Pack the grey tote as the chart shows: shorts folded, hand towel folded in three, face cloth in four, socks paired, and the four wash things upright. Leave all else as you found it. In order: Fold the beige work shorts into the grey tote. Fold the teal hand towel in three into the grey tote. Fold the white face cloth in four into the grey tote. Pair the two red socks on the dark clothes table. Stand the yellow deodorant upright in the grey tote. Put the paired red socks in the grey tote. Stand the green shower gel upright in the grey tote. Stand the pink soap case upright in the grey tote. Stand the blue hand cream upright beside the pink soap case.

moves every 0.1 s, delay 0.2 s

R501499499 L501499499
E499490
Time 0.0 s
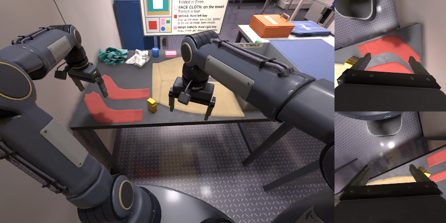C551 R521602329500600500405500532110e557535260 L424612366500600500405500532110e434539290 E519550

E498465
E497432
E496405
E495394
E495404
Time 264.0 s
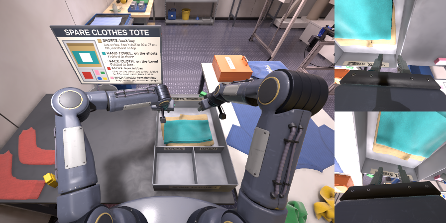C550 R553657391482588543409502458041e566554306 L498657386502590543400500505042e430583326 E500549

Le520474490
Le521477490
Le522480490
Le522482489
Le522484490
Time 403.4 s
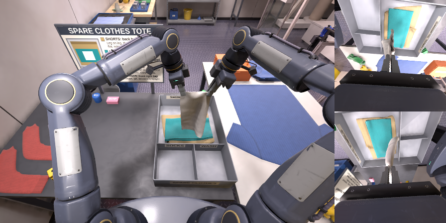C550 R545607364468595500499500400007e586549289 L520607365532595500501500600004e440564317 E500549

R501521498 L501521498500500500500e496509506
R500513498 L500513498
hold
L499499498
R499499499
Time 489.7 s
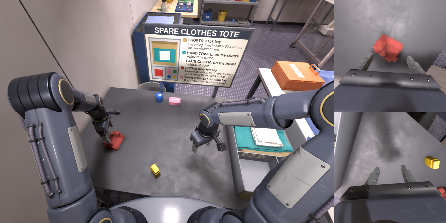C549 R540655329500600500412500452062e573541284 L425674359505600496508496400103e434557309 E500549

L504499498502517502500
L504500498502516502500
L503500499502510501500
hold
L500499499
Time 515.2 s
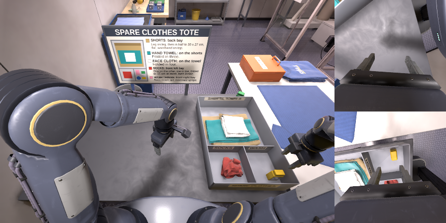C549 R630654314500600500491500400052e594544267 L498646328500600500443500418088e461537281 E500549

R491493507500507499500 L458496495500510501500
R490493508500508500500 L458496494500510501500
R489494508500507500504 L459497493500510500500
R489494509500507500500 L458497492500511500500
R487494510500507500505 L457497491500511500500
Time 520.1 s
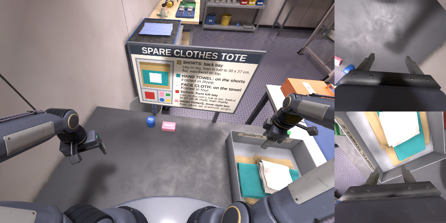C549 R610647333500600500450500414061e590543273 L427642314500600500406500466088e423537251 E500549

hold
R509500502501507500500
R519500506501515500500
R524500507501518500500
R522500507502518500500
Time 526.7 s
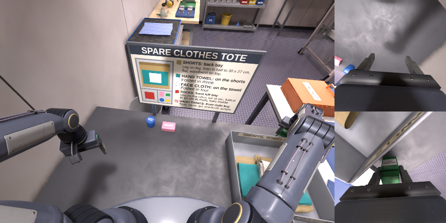C549 R669686364510599510430500571049e610596310 L427643313500600500406500466088e422537251 E500549

R500498499500500500496
hold
hold
hold
R499490499
R498480499
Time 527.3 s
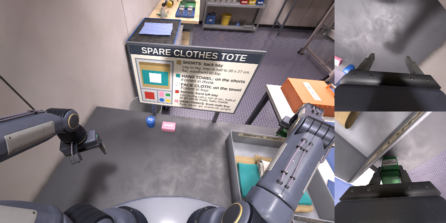C549 R669686364510599510430500571046e610597310 L427643313500600500406500466088e422537251 E500549

R498474499
R498473498
R498471498
R498468498
R498465498
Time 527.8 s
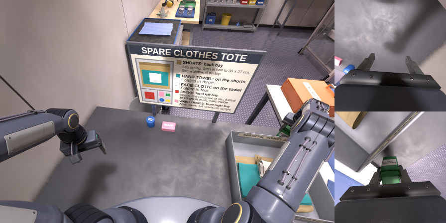C549 R669677364510599510430500571046e609591308 L427643313500600500406500466088e422537251 E500549

R497464497
R496467495
R495471493
R493475486500498500500
R491478478500496500500
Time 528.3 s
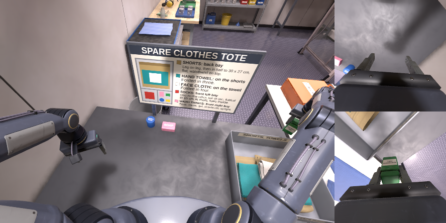C549 R668660363510599510430500571046e607581305 L427643313500600500406500466088e422537251 E500549

R489484468500495500500
R489488462500494500500
R490493460500493500500
R493497462500493500500
R494499462500492500500
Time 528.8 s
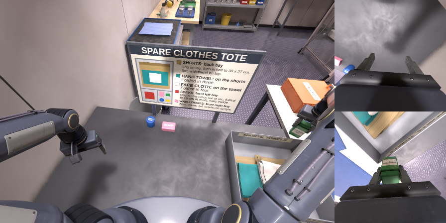C549 R664650350510599511425500566046e603564295 L427643313500600500406500466088e422537251 E500549

R494499459500492500500
R493499460500493501500
R493499459499493501500
R493499457499492500500
R493499458500493500500
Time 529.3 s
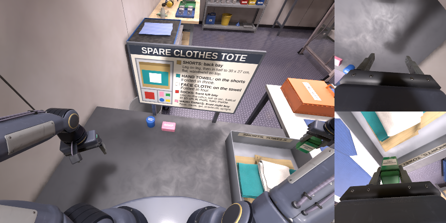C549 R660650329508599512416500555046e601553281 L427643314500600500406500466088e422537251 E500549

R493499457500493500500
R493499457500492500500
R493499458500492500500
R493500458500493500500
R493500459500493500500
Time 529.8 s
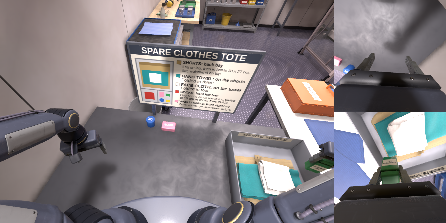C549 R657650307506599513409500542046e597546268 L427643314500600500406500466088e422537251 E500549

R493500460500493500500
R493500460499493500500
R494501461499493500500
R495501461500493500500
R495502460500494500500
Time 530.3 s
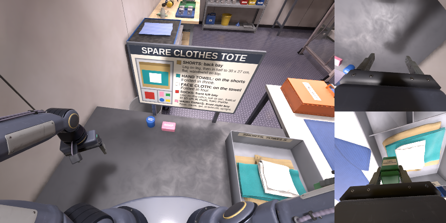C549 R653651285504599514404500529046e593542260 L427643314500600500406500466088e422537251 E500549

R495503460500496500500
R495505462500496500500
R496507466500495500500
R496511471499496500500
R497521478499498500500
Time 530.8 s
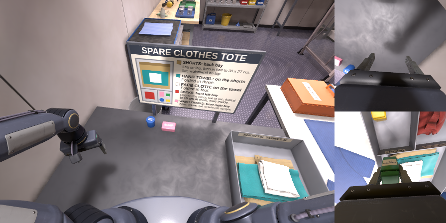C549 R651652265503599514402500520046e592541256 L427643314500600500406500466088e423537252 E500549

R498529484
R498521492
R499507497
hold
hold
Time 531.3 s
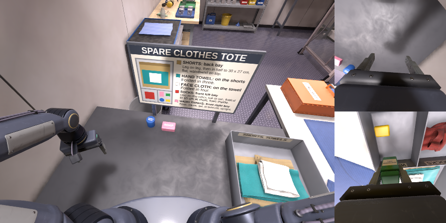C549 R649663254502599514401500516046e598545257 L427643314500600500406500466088e422537251 E500549

hold
hold
hold
R500499501
hold
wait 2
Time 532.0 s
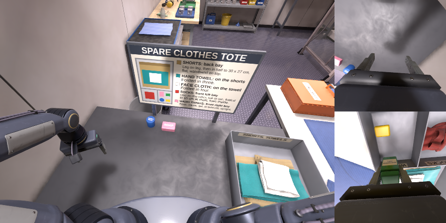C549 R650663254502599513401500516046e599546257 L427643314500600500406500466088e422537252 E500549

R499512500
R500524500
R501529501
R501528500
R499528499
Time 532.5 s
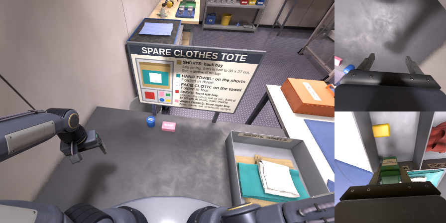C549 R650670255502599514401500516046e603548258 L427643314500600500406500466088e422537251 E500549

R499528500
R499520500
R499510500
R499503499
R499502499
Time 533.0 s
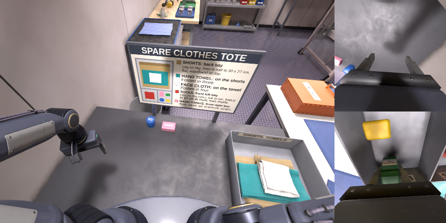C549 R650684255502599513401500516046e612557258 L427643314500600500406500466088e422537251 E500549

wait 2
R499500500500500500515
R499500500500499500509
hold
R499500500500500500500
hold
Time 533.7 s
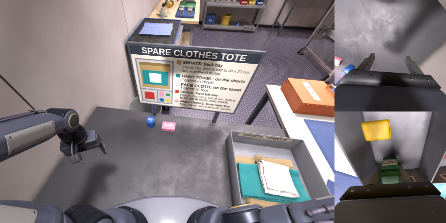C549 R650685255502599514401500515046e613558258 L427643314500600500406500466088e422537252 E500549

hold
R500499499
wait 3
R499493499
R499487499
R499482499
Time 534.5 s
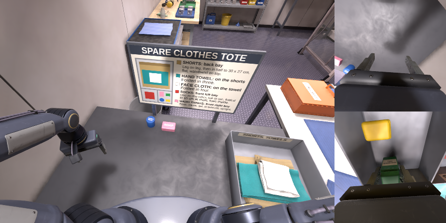C549 R650685255502599514401500515055e613558258 L427643314500600500406500466088e422537251 E500549

R499480498
R499476498
R499472499
R498468499
R498469498
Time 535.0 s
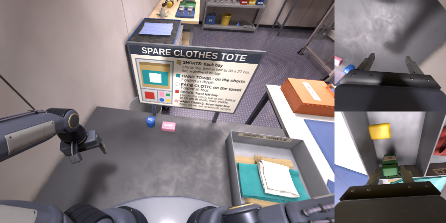C549 R650676254502599514401500515055e607552258 L427643314500600500406500466088e422537251 E500549

R498480498
R499492499
hold
R500500500
R499498502500500500503
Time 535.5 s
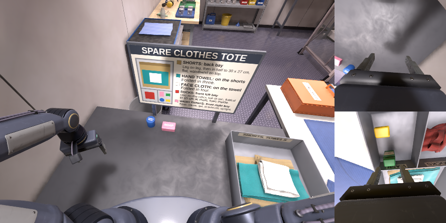C549 R649664254502599514401500515055e599546257 L427643314500600500406500466088e423537252 E500549

R495490511
R491482521500500500506
R487481526
R486484528
R485490530
